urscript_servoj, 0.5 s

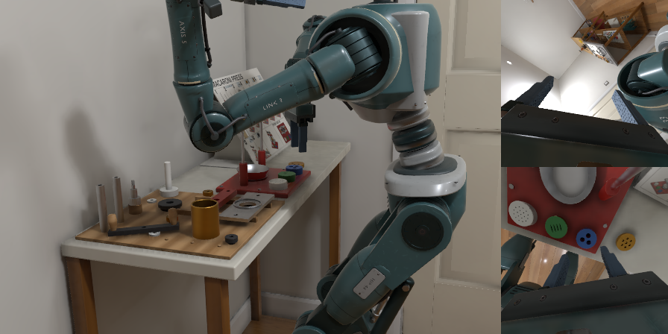R joints 98 44 -115 141 -102 73 -117, 269 -142 96, 1 0 -100, 57 -82 0, 59. L joints 60 27 29 111 23 102 44, 100 405 502, -94 -27 -18, 33 -81 -49, 110. Torso joints 354. Base. Camera -170 1353 455, 35 -90 -26, -93 -36 -3
servoj([1.7109, 0.7599, -2.0046, 2.4557, -1.7775, 1.2776, -2.0397]) # right
rq_move(119) # right
servoj([1.0529, 0.4794, 0.4976, 1.9328, 0.3989, 1.7722, 0.7597]) # left
rq_move(0) # left
set_torso([0.354])
set_base([0.000, 0.000, 0.0000])

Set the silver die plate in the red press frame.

servoj([1.7118, 0.7603, -2.0044, 2.4560, -1.7767, 1.2778, -2.0403]) # right
rq_move(117) # right
servoj([1.0539, 0.4907, 0.4540, 1.9497, 0.3428, 1.7701, 0.6919]) # left
set_base([0.000, 0.000, 0.0001])
